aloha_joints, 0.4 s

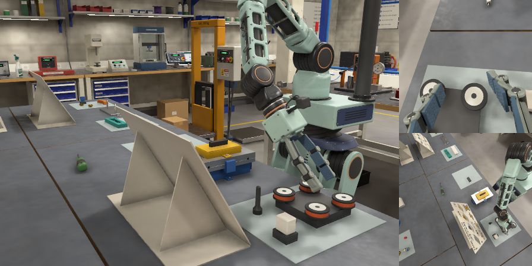R joints 2 48 34 106 29 33 -113, 407 369 122, -22 61 -77, 94 34 1, 76. Torso joints 442. Base. Camera 1074 887 442, -52 -82 -26, -84 54 0
[0.033, 0.844, 0.597, 1.849, 0.508, 0.571, -1.975, 0.55, 0.442, 0.000, 0.000, 0.000]

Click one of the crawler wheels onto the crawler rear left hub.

[0.028, 0.908, 0.594, 1.837, 0.498, 0.529, -2.000, 0.55, 0.442, 0.000, -0.001, 0.000]
